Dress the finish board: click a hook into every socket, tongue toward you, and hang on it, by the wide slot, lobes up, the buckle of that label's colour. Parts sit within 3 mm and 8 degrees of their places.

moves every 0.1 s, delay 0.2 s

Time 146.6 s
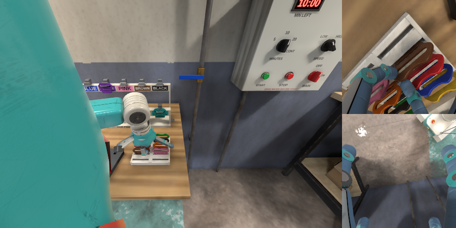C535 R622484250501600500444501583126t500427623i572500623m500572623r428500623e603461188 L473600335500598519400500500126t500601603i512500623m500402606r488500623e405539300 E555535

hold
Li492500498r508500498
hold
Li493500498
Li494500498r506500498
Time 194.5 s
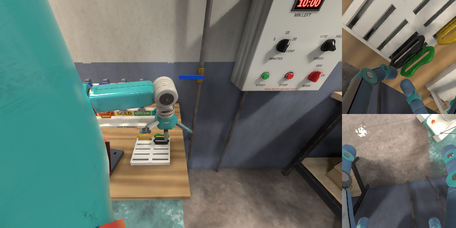C535 R622484250501600500444501583126t500427623i572500623m500572623r428500623e603461188 L492594348500598519400500499126t500601603i512500623m500402606r488500623e421537321 E555535

hold
L499505499500501500500
L499511499
L500512499
L499510499
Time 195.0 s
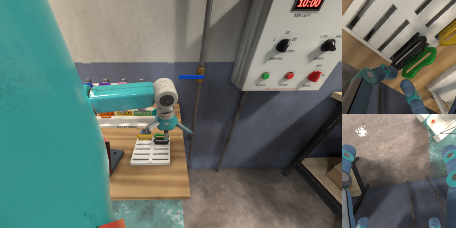C535 R622484250501600500444501583126t500427623i572500623m500572623r428500623e603461188 L492595348500598519400500500126t500601603i512500623m500402606r488500623e421537321 E555535

L499505500
L499501500
hold
hold
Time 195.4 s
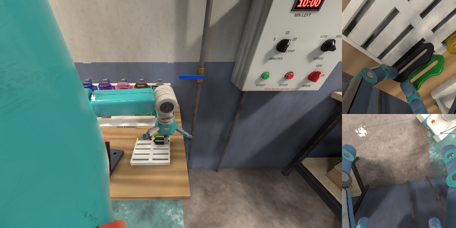C535 R622484250501600500444501583126t500427623i572500623m500572623r428500623e603461188 L492600348500598519400500500126t500601603i512500623m500402606r488500623e422538320 E555535

Li492500498r508500498
hold
Li493500498
Li494500498r506500498
Li491500496r509500496
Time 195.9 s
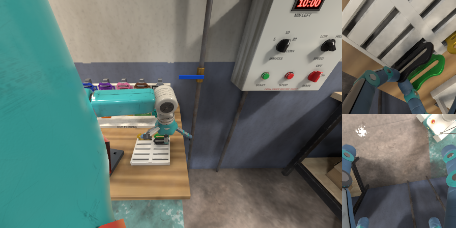C535 R622484250501600500444501583126t500427623i572500623m500572623r428500623e603461188 L492600348500598519400500500126t500601603i508500622m500402606r493500623e422538320 E555535

Li488500494r511500493
Li486500492r513500491
Li484500490r514500491
Li482500488r515500490
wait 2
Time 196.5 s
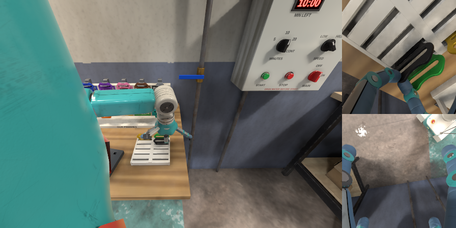C535 R622484250501600500444501583126t500427623i572500623m500572623r428500623e603461188 L492600348500598519400500500126t500601603i506500622m500402606r493500623e422538320 E555535

L500490500
L500480500
L500469500
L499460500
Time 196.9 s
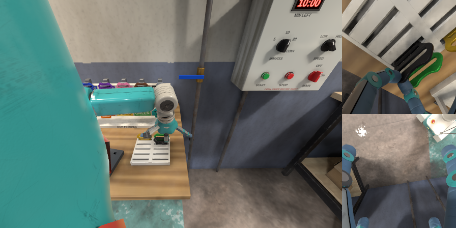C535 R622484250501600500444501583126t500427623i572500623m500572623r428500623e603461188 L492597348500598519400500500126t500601603i505500622m500402606r493500623e422538320 E555535

L499454504499500500500
L499454510498499500500
L498460524497499501500
L497468537496500501500
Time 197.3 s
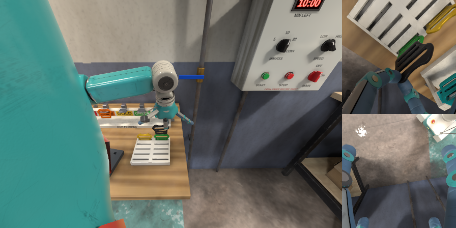C535 R622484250501600500444501583126t500427623i572500623m500572623r428500623e603461188 L492580349500598518400500500126t500601603i505500622m500402606r493500623e421534324 E555535

L497471545495500500500
L496473547494500500500
L495474547495500501500e509472528
L496475548496499501500e510471526
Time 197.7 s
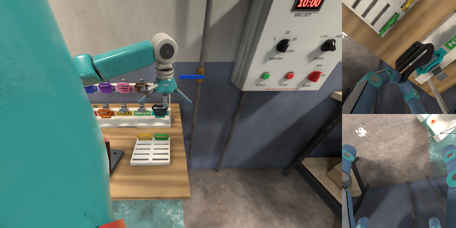C535 R622484250501600500444501583126t500427623i572500623m500572623r428500623e603461187 L491566366500599512400500500126t500601603i505500622m500402606r493500623e423527334 E555535

L496481547497499500500
L496489542
L497495531
L498498520
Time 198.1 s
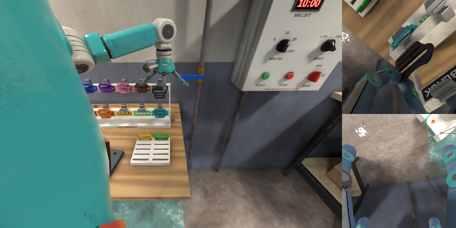C535 R622485250501600500444501583126t500427623i572500623m500572623r428500623e603461187 L490557386499600505400499499126t500601603i505500622m500402606r493500623e428516345 E555535

L498499510
hold
hold
hold
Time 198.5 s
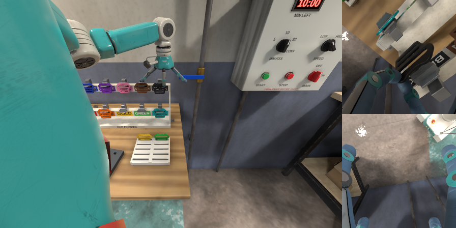C535 R622485250501600500444501583126t500427623i572500623m500572623r428500623e603461187 L489557394499600505400499499126t500601603i505500622m500402606r493500623e432513348 E555535

L500500504502501501500
L499501509504501501500
L499501511
L499501510
L499501510501500500500
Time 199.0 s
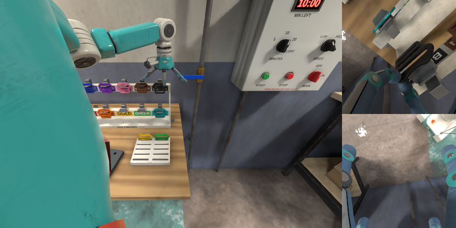C535 R622485250501600500444501583126t500427623i572500623m500572623r428500623e603461188 L489557396498600508400498500126t500601603i505500622m500402606r493500623e433513348 E555535

L499501508
L499500504
L499499501
hold
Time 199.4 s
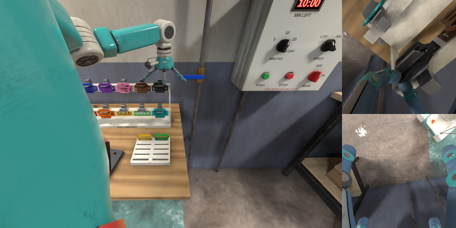C535 R622485250501600500444501583126t500427623i572500623m500572623r428500623e603461187 L489559401498599510400498500126t500601603i505500622m500402606r493500623e435512349 E555535

hold
Li508500500r491500500
Li509500500
Li509500500r491500500
Li506500501r495500501
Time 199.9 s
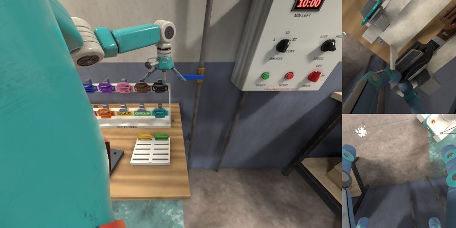C535 R622485250501600500444501583126t500427623i572500623m500572623r428500623e603461187 L489559401498599510400498500126t500601603i506500622m500402606r492500622e435512349 E555535

Li501500502r501500501
Li498500502r503500501
Li497500500r504500500
hold
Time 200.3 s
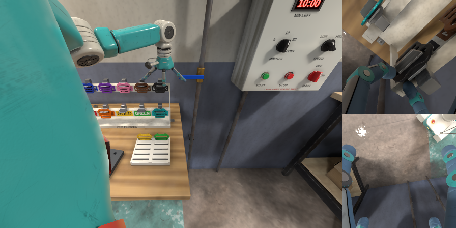C535 R622485250501600500444501583126t500427623i572500623m500572623r428500623e603461188 L489559401498599510400498500126t500601603i514500623m500402606r484500623e435512349 E555535

hold
L499491500
L500483498
L500482490
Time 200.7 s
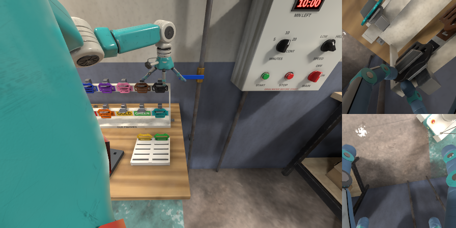C535 R622485250501600500444501583126t500427623i572500623m500572623r428500623e603461188 L489559401498599510400498500126t500601603i512500623m500402606r488500623e435512349 E555535

L500486480
L499492467500500499500
L500496457501500499500e478507491
L498502452502500499500e475504491
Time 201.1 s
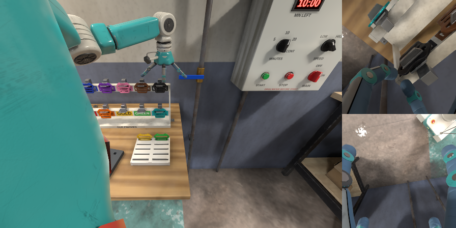C535 R622485250501600500444501583126t500427623i572500623m500572623r428500623e603461187 L489553397498599510400498500126t500601603i512500623m500402606r488500623e432511349 E555535

L495509452502500500500
L490522459502500500500
L485533467502500499500
L482540472502500499500
